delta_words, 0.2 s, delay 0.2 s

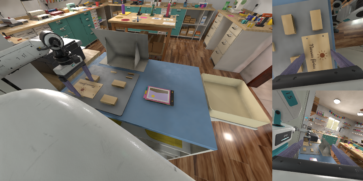R 386 21 92, -82 7 57, 55 -16 82, 128. L -307 402 371, 8 100 -3, -29 0 -96, 115. Base. Head 34 50. Camera 472, 0 76 65, 100 0 0

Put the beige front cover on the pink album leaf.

R right 0 L right 100 up 10 near 3 ccw 1 close 8 B500500500 E500500
